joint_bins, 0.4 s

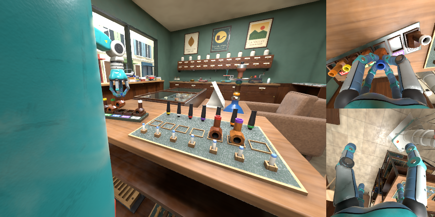R joints 89 83 -52 121 118 -105 -26, 341 -299 1128, 0 0 -100, 0 100 0, 126, tips 0 -73 123, 72 0 123, 0 72 123, -72 0 123. L joints 67 126 -91 97 -67 70 -44, 232 676 971, 1 -1 -100, 91 -41 1, 14, tips 0 14 123, 14 0 123, 0 -13 123, -13 0 123. Torso joints 426. Base. Head 58 16. Camera 126 79 1065, 50 82 -28, 85 -53 0

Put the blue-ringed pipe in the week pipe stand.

128 128 128 128 128 128 128 255 128 128 128 128 128 128 128 128 128 128 128 128 125 123 126 125 128 125 130 1 128 128 128 128 128 128 128 128 128 128 128 128 128 128 128 128 128 128
